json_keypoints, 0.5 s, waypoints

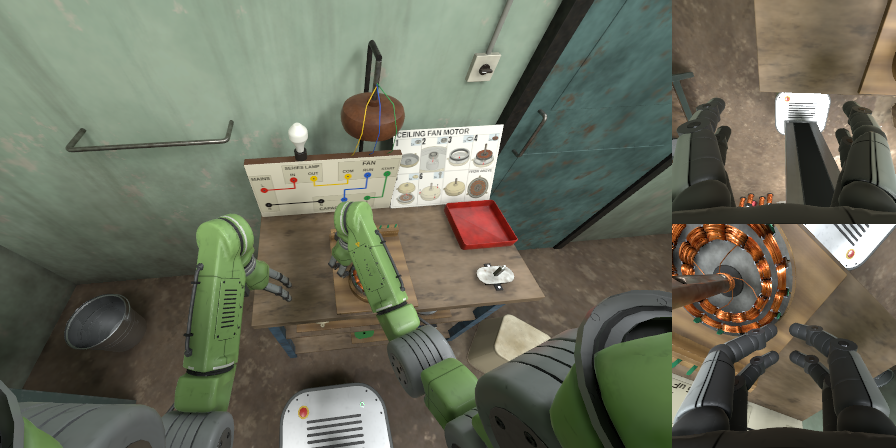R 478 -80 104, 5 3 -100, -59 81 -1, 12, tips 18 -15 146, 18 14 147, -18 14 146, -18 -14 147. L 380 159 188, 0 0 -100, 0 -100 0, 126, tips 18 74 147, 18 -74 147, -18 -74 147, -18 74 147. Base. Camera 104 -8 826, 60 -6 -80, -11 -99 0
{"right": {"points": [472.0, -83.6, 224.0, 488.0, -92.9, 104.3, 468.8, -66.7, 104.1], "thumb": [18.3, -14.5, 146.4], "index": [18.4, 14.0, 146.7], "middle": [-18.4, 14.1, 146.4], "ring": [-18.4, -14.2, 146.9]}, "left": {"points": [379.9, 159.3, 307.8, 379.8, 86.3, 187.7, 379.7, 232.4, 187.9], "thumb": [18.4, 74.0, 146.6], "index": [18.4, -74.1, 146.5], "middle": [-18.4, -74.1, 146.5], "ring": [-18.4, 74.1, 146.5]}, "base": [0.0, 0.0, 0.000]}

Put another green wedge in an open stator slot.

{"right": {"points": [593.0, -80.0, 223.2, 609.8, -82.9, 103.3, 579.1, -71.7, 103.2], "thumb": [18.3, -14.7, 146.4], "index": [18.4, 14.2, 147.0], "middle": [-18.4, 14.4, 146.4], "ring": [-18.4, -14.6, 146.9]}, "left": {"points": [381.0, 159.6, 307.3, 380.6, 86.6, 187.3, 380.6, 232.7, 187.3]}, "base": [0.0, 0.1, 0.000]}
